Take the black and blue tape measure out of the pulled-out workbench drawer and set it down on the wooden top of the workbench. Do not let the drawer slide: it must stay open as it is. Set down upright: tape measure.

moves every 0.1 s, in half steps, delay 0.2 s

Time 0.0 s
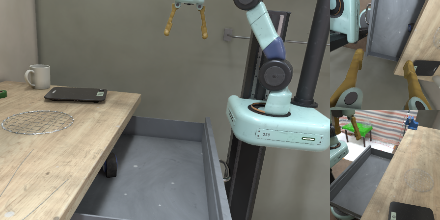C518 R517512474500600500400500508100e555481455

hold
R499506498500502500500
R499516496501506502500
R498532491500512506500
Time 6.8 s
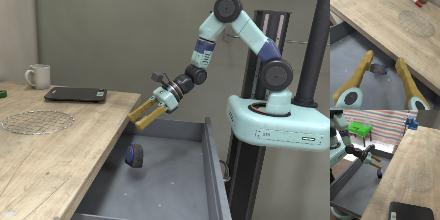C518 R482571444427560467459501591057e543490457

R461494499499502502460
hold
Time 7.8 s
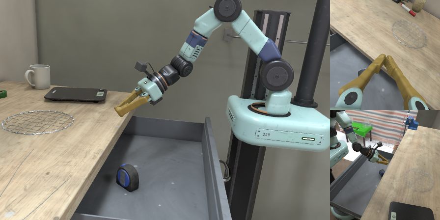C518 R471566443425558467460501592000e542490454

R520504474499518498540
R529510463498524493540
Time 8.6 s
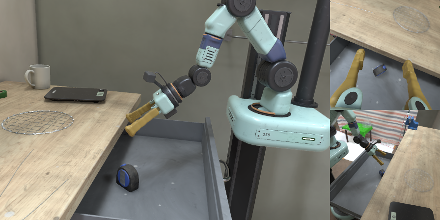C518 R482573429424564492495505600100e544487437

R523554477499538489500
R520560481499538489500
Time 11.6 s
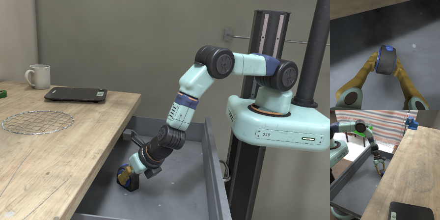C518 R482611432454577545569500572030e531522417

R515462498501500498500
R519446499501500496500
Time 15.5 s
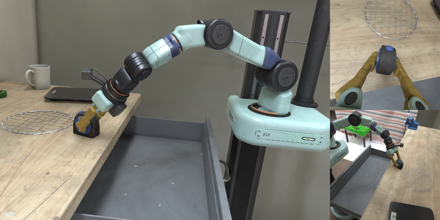C518 R451573432441577526540500592051e531506430

R502498501
R507492498
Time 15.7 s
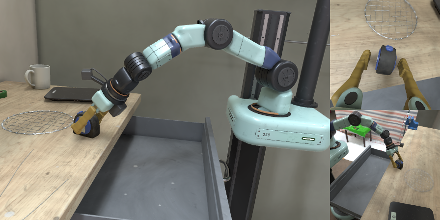C518 R451573432441577526540500592070e531506430

R512482495
R522462490
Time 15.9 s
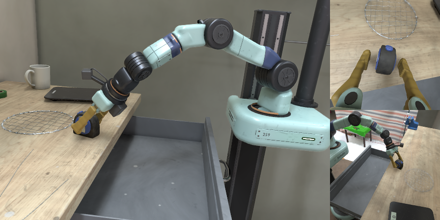C518 R452573432441577526540500592070e531506430

R534446485501500498500
R545430482
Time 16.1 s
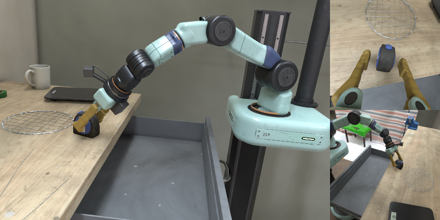C518 R454569431441576526540500592070e533502430

R550422479
R547424480500502500500
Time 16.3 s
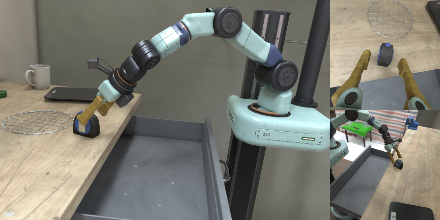C518 R458562429441577526540500592070e537496429

R540436482
R529456487
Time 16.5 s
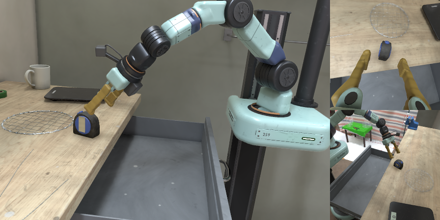C518 R463554427441577526540500592070e543490429

R517474492
R507488498
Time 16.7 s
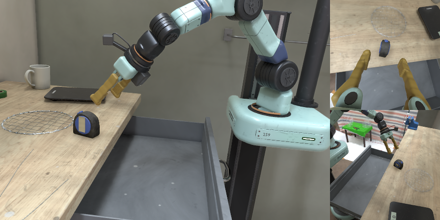C518 R466549426441577526540500591070e545489429

R502496499
hold
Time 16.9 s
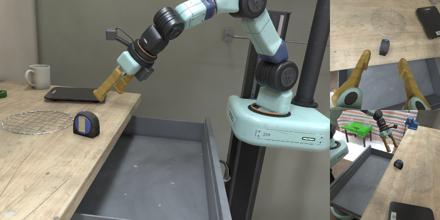C518 R468547425441577526541500591070e547487429

hold
hold
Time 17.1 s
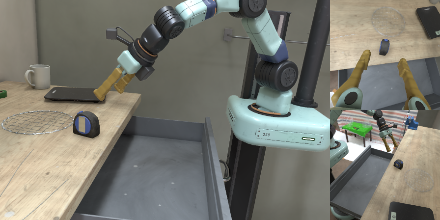C518 R468547425441577526541500591070e547487429

hold
hold
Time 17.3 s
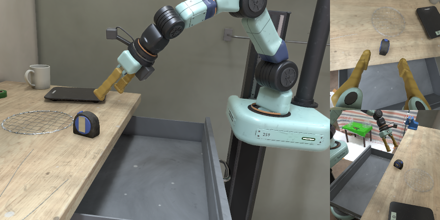C518 R468547425441577526541500591070e547487429

hold
hold
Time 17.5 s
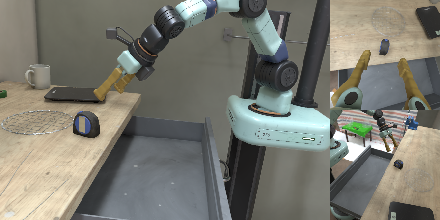C518 R468547425441577526541500591070e547487429

hold
hold
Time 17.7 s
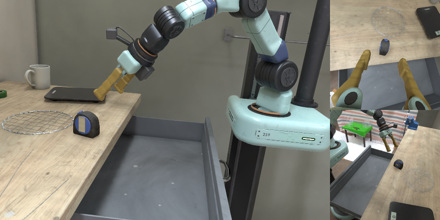C518 R468547425441577526541500591070e547487429

done
